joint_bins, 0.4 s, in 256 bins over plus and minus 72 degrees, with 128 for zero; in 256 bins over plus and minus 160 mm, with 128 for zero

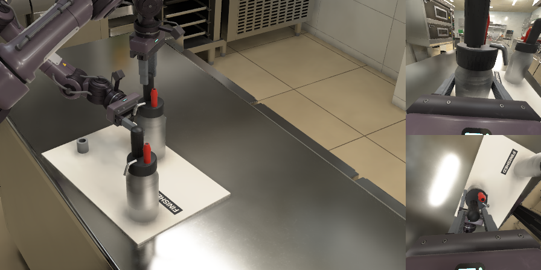R joints 123 6 -130 72 -65 42 36, 577 -68 1123, 0 0 -100, -88 -47 0, 39. L joints 73 23 -123 68 32 30 -96, 573 -84 976, 17 -97 -14, -98 -18 0, 76. Torso joints 810. Base. Camera -250 -1201 1890, 56 61 -56, 76 -65 4

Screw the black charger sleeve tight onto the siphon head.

128 128 127 128 128 128 50 90 128 128 128 128 128 128 128 155 128 128 128 128
